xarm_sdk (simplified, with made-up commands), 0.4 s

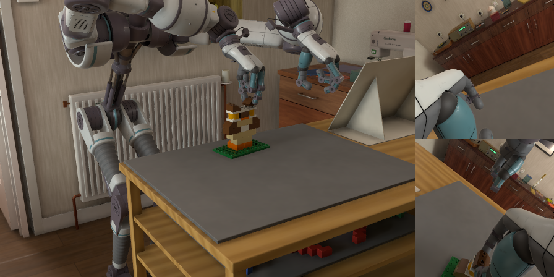R 647 98 173, 0 -1 -100, 100 -1 0, 13, tips 22 35 153, 24 81 154, 9 56 79. L 865 165 219, -1 0 -100, -98 -18 1, 24, tips 24 -27 133, 25 -89 135, 9 -54 92. Base. Camera 1788 -887 546, -77 55 -32, 59 81 -2
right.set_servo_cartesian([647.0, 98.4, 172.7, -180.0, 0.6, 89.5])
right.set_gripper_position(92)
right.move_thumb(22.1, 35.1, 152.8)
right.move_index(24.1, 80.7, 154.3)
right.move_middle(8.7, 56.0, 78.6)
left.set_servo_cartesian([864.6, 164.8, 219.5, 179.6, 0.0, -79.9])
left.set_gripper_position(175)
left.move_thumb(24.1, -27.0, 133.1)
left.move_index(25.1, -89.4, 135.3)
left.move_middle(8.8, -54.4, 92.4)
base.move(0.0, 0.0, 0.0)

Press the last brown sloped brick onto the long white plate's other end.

right.set_servo_cartesian([646.8, 97.3, 166.7, -180.0, 0.5, 89.2])
right.set_gripper_position(0)
right.move_thumb(24.9, 57.7, 145.9)
right.move_index(27.0, 58.9, 146.8)
right.move_middle(8.7, 56.1, 78.6)
left.set_servo_cartesian([864.5, 164.4, 219.6, 179.6, 0.0, -80.0])
left.set_gripper_position(176)
left.move_thumb(24.2, -26.3, 133.7)
left.move_index(25.1, -89.3, 135.3)
left.move_middle(8.8, -54.4, 91.8)
